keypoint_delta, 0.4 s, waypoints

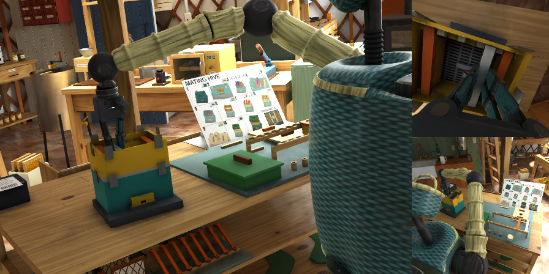R -316 447 1548, 0 100 -1, -90 0 -44, 17. Base. Camera 654, -3 28 96, 99 10 0

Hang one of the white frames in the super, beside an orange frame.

R500504500493500496508500503 B500500500
